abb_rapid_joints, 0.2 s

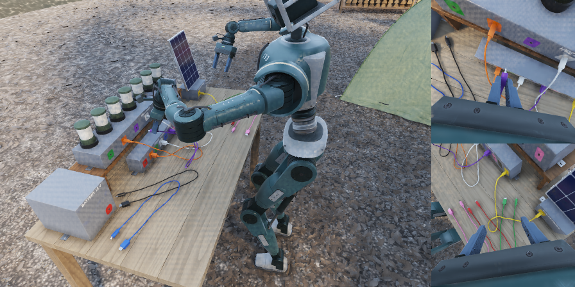R joints 106 83 -104 114 109 -68 -38, 417 -310 226, 20 43 -88, 91 -42 0, 75. L joints 84 48 -89 102 66 -79 66, 537 229 165, 36 6 -93, 17 -98 0, 11. Torso joints 417. Base. Camera -26 1058 813, 27 -75 -61, -95 -31 -5
T_ROB_R: MoveAbsJ [105.7,82.9,-103.6,113.6,109.4,-68.0,-37.6], vmax, fine, tool0;
T_ROB_R: g_MoveTo 74.8;
T_ROB_L: MoveAbsJ [84.2,48.2,-88.6,102.3,66.1,-79.0,66.4], vmax, fine, tool0;
T_ROB_L: g_MoveTo 11.3;
Set_torso [417.2];
Set_base [0.0,0.0,0.0];

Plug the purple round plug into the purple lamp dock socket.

T_ROB_R: MoveAbsJ [105.3,83.0,-104.0,113.7,109.1,-67.3,-37.8], vmax, fine, tool0;
T_ROB_L: MoveAbsJ [82.2,42.2,-87.4,93.2,65.8,-75.5,56.7], vmax, fine, tool0;
T_ROB_L: g_MoveTo 0.0;
Set_torso [422.2];
Set_base [-0.2,0.0,0.0];
